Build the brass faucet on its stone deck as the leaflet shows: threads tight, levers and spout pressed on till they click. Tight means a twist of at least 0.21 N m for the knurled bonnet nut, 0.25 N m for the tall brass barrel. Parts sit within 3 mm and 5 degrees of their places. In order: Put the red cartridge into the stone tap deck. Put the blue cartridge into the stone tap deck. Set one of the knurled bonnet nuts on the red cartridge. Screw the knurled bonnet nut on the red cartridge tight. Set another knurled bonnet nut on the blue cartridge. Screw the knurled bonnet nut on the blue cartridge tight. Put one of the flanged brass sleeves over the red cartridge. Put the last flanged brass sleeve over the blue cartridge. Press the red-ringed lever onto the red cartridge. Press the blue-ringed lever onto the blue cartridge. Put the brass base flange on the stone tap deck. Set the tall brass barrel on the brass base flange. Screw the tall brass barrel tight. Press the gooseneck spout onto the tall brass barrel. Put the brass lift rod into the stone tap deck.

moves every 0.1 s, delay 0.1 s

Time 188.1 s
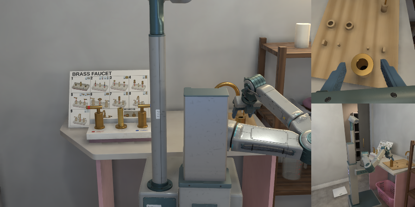C517 R595647672492579561599500512064e635639565

hold
R498509502
R497518504
R498521506
R499519506e499514505
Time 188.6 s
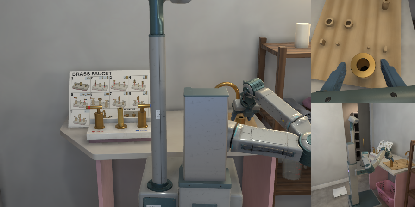C517 R595653674492579561599500512064e635642565

R499515506e500514504
R499511505
hold
hold
R500500500
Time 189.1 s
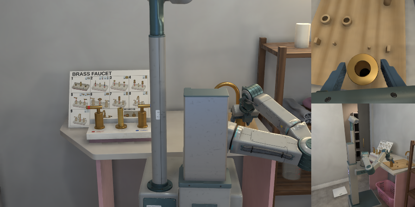C517 R594658675492579561599500512064e634646567

R500501500500500500460
R500500500500500500460
R500500500500500500460
R500500500500500500490
R500500500500500500490
R500500500500500500490
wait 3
